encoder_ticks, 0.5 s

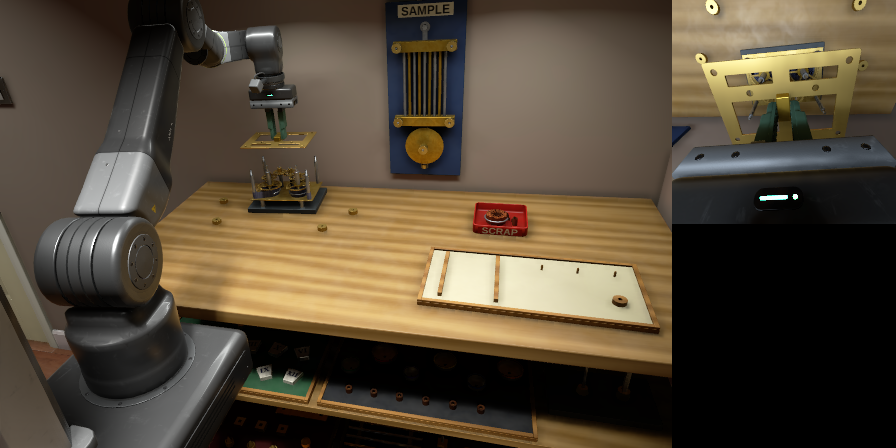R joints -8 61 36 0 83 4, 766 36 201, 0 0 -100, -7 100 0, 16. Torso joints 533. Base. Camera -381 -472 592, 84 27 -47, 27 -96 -8
1954,2736,2462,2046,2993,2096,16,533,0,0,2048

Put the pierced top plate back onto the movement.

1954,2778,2481,2045,2931,2096,0,533,0,0,2048
